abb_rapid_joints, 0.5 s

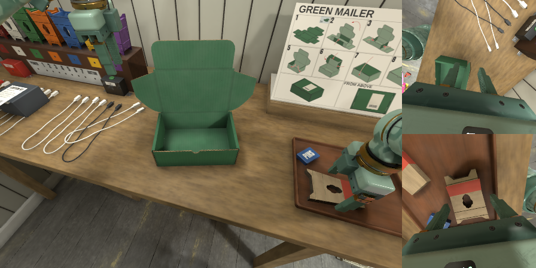R joints 42 79 -43 131 112 -107 9, 354 -351 39, 0 1 -100, -96 30 0, 94. L joints 108 30 -76 69 146 -141 7, 582 217 251, 0 -1 -100, 100 3 0, 44. Torso joints 293. Base. Head 0 49. Camera 162 0 466, 66 0 -75, 0 -100 0
T_ROB_R: MoveAbsJ [42.4,79.5,-43.1,130.6,111.6,-107.0,8.6], vmax, fine, tool0;
T_ROB_R: g_MoveTo 93.9;
T_ROB_L: MoveAbsJ [107.8,29.8,-76.0,69.4,146.0,-141.3,7.3], vmax, fine, tool0;
T_ROB_L: g_MoveTo 43.7;
Set_torso [293.5];
Set_base [0.0,0.0,0.0];
Set_head [-0.1,48.8];

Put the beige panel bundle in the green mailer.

T_ROB_R: MoveAbsJ [40.2,78.4,-44.0,129.1,107.6,-104.5,6.8], vmax, fine, tool0;
Set_base [0.0,-0.1,0.0];
